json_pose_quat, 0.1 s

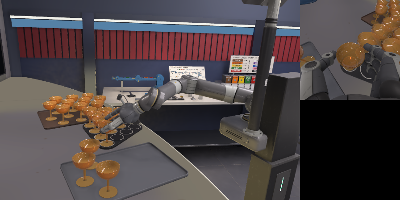R 284 772 110, 52 63 -58, 78 -63 0, 82, tips 0 -52 176, 30 48 178, 0 54 178, -30 48 178. Base. Camera -777 1115 575, 84 -45 -29, -46 -88 3
{"arm": {"position": [0.284, 0.772, 0.110], "rotation": [0.197, -0.801, -0.382, -0.416], "gripper": 0.082, "thumb": [0.000, -0.052, 0.176], "index": [0.030, 0.048, 0.178], "middle": [0.000, 0.054, 0.178], "ring": [-0.030, 0.048, 0.178]}, "base": [0.000, 0.000, 0.000]}

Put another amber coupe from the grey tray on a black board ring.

{"arm": {"position": [0.282, 0.770, 0.112], "rotation": [0.198, -0.801, -0.382, -0.416], "gripper": 0.090, "thumb": [0.000, -0.057, 0.176], "index": [0.030, 0.054, 0.178], "middle": [0.000, 0.056, 0.178], "ring": [-0.030, 0.055, 0.178]}}
